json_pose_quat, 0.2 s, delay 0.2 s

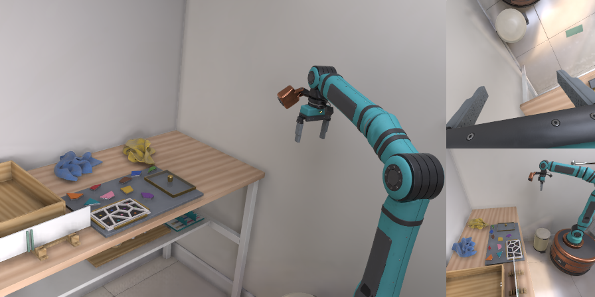R 577 -140 313, 0 0 -100, 0 100 0, 110. Base. Camera -558 997 916, 76 -51 -40, -51 -85 11
{"arm": {"position": [0.577, -0.140, 0.313], "rotation": [0.001, 0.000, -1.000, -0.002], "gripper": 0.110}, "base": [0.000, 0.000, 0.000]}

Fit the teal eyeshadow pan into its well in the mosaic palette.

{"arm": {"position": [0.578, -0.138, 0.313], "rotation": [0.001, 0.000, -1.000, 0.000]}, "base": [0.031, 0.081, -0.001]}
